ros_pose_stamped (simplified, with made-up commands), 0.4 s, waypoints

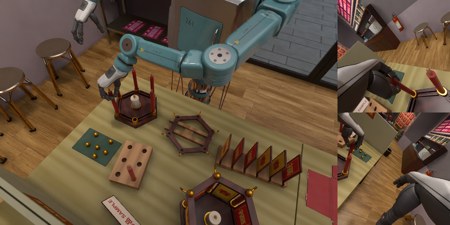R 400 -380 1035, 0 0 -100, 100 0 0, 96, tips 15 -12 123, 24 105 124, 6 106 125. L 527 -101 951, 2 0 -100, -95 30 -2, 3, tips 15 -38 123, 24 -62 126, 6 -51 123. Base. Camera 762 377 1500, -47 -38 -80, -66 75 3
right_pose: {position: {x: 0.3998, y: -0.3801, z: 1.0352}, orientation: {x: -0.707, y: -0.707, z: 0.000, w: 0.000}}
right_gripper: {position: 0.0960}
right_thumb: {thumb_x: 0.0151, thumb_y: -0.0120, thumb_z: 0.1231}
right_index: {index_x: 0.0240, index_y: 0.1054, index_z: 0.1243}
right_middle: {middle_x: 0.0062, middle_y: 0.1063, middle_z: 0.1253}
left_pose: {position: {x: 0.5272, y: -0.1007, z: 0.9508}, orientation: {x: -0.593, y: 0.805, z: -0.008, w: 0.009}}
left_gripper: {position: 0.0032}
left_thumb: {thumb_x: 0.0151, thumb_y: -0.0383, thumb_z: 0.1232}
left_index: {index_x: 0.0242, index_y: -0.0618, index_z: 0.1256}
left_middle: {middle_x: 0.0056, middle_y: -0.0512, middle_z: 0.1231}
base: {forward: 0.0000, left: 0.0000, turn_left: 0.000}

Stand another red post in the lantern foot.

right_pose: {position: {x: 0.4001, y: -0.3801, z: 1.0351}, orientation: {x: -0.707, y: -0.707, z: 0.000, w: 0.000}}
right_index: {index_x: 0.0241, index_y: 0.1055, index_z: 0.1243}
right_middle: {middle_x: 0.0061, middle_y: 0.1063, middle_z: 0.1253}
left_pose: {position: {x: 0.5273, y: -0.0999, z: 0.9310}, orientation: {x: -0.593, y: 0.805, z: -0.008, w: 0.009}}
left_gripper: {position: 0.0000}
left_thumb: {thumb_x: 0.0172, thumb_y: -0.0545, thumb_z: 0.1172}
left_index: {index_x: 0.0220, index_y: -0.0482, index_z: 0.1210}
left_middle: {middle_x: 0.0057, middle_y: -0.0485, middle_z: 0.1222}
